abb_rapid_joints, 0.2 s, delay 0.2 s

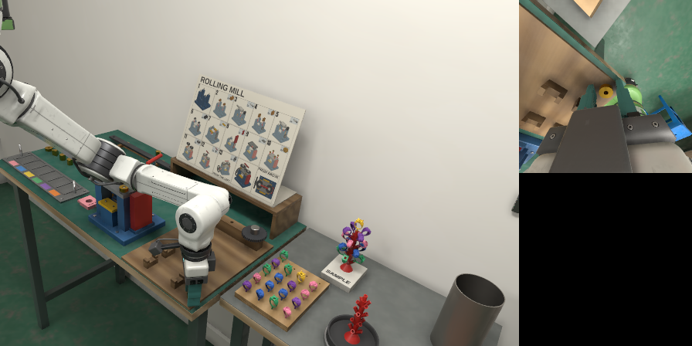R joints -19 44 90 95 -44 -94 -44, 639 -277 22, 0 0 -100, -50 -87 0, 38. Torso joints 569. Base. Camera 179 -851 741, 66 59 -46, 71 -70 12
MoveAbsJ [-19.4,43.8,89.8,94.9,-44.0,-93.9,-43.9], vmax, fine, tool0;
g_MoveTo 38.1;
Set_torso [569.2];
Set_base [0.0,0.0,0.0];

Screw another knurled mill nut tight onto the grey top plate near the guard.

g_MoveTo 0.1;
